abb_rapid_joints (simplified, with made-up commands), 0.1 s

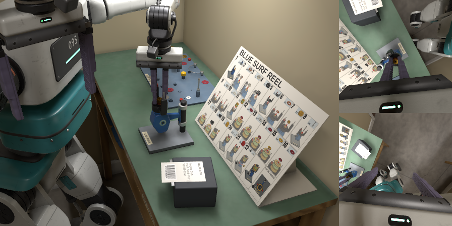R joints 162 62 -108 117 142 -115 101, 243 -279 405, 0 0 -100, -63 -78 0, 128. L joints 93 43 -83 127 97 -95 3, 336 142 155, 0 0 -100, -99 -15 0, 17. Torso joints 324. Base. Camera 553 -786 757, -16 81 -56, 98 20 1
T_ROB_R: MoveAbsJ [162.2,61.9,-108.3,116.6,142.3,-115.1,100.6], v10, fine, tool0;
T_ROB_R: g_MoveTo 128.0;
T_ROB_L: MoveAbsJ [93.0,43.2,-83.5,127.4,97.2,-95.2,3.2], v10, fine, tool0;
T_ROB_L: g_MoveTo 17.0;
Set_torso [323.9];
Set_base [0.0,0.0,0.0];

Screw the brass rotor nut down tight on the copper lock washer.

T_ROB_R: MoveAbsJ [162.1,61.8,-108.3,116.7,142.2,-114.9,100.7], v20, fine, tool0;
T_ROB_L: MoveAbsJ [92.5,43.4,-83.2,127.3,96.8,-96.0,-23.1], v30, fine, tool0;
T_ROB_L: g_MoveTo 0.0;
Set_base [0.1,0.0,0.0];
